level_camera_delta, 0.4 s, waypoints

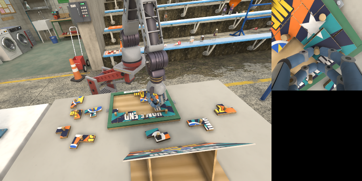R 72 473 490, 1 100 -2, 81 -1 -59, 8, tips 19 -12 146, 18 13 146, -18 6 143, -18 -6 143. Base. Camera 1335, -5 61 79, 100 8 0

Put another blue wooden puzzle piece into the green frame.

R499511500500501500492t500509496i500485494m500492497r500508496 B500500500
